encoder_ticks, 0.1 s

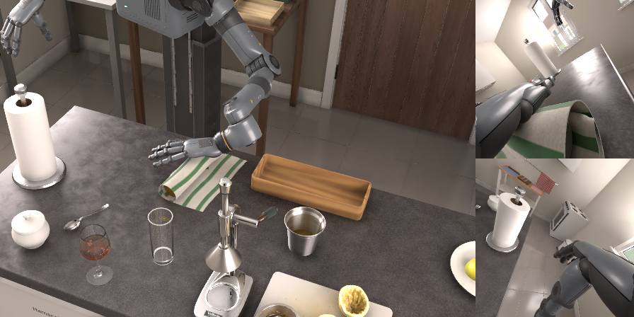R joints 81 50 -48 102 -119 99 -114, 546 -36 256, 0 0 -100, 99 -11 0, 96, tips 17 -13 122, 29 106 123, 6 107 125, -18 107 121. L joints -14 43 29 100 100 -75 -61, 449 455 -10, 26 -31 -91, -67 62 -40, 28, tips 58 -103 74, 33 -143 97, 6 -152 101, -22 -142 100. Torso joints 681. Camera 1460 1380 1149, -63 -45 -63, -61 79 3
2969,2616,1505,3206,689,3178,747,96,17,-13,122,29,106,123,6,107,125,-18,107,121,1887,2533,2378,3181,3184,1198,1351,28,58,-103,74,33,-143,97,6,-152,101,-22,-142,100,681

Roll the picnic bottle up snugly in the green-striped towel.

2971,2612,1504,3202,687,3179,747,96,17,-13,122,29,106,124,6,107,125,-18,107,121,1902,2544,2391,3129,3199,1172,1321,28,58,-103,74,34,-142,97,6,-153,101,-22,-145,96,681
